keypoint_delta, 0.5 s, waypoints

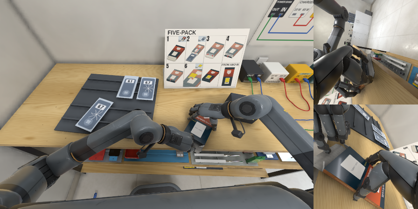R 207 508 286, 4 100 6, -84 0 55, 96, tips 18 -12 122, 29 103 124, 6 100 125, -17 99 121. L 117 509 199, 37 81 46, -87 14 46, 21, tips 17 -20 124, 26 -79 125, 6 -36 73, -12 -33 68. Base. Head -4 53. Camera 533, 0 80 61, 100 0 0

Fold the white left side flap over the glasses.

R500503500491498507512500492t498513503i501494501m499499500r498498500 L515500516504500497496501501t500500500i500500500m500500500r500499499 B500500500
